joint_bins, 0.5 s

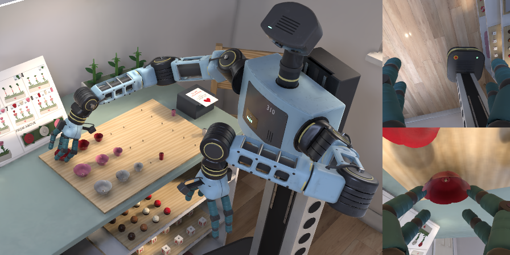R joints 49 55 -51 69 -116 56 97, 631 -429 849, 50 2 -87, -3 100 0, 50, tips 19 -33 131, 19 34 131, -19 31 131, -19 -31 130. L joints 125 54 -106 103 -67 98 -42, 447 233 1110, 0 0 -100, 0 -100 0, 112, tips 19 66 131, 19 -66 131, -19 -66 131, -19 66 131. Torso joints 690. Base. Camera 960 917 2012, -43 -67 -61, -87 49 8

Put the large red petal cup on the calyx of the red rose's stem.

133 150 135 155 126 149 156 82 128 128 128 128 128 128 128 128 128 128 128 128 128 128 128 128 128 128 128 255 128 128 128 128 128 128 128 128 128 128 128 128 128 128 128 128
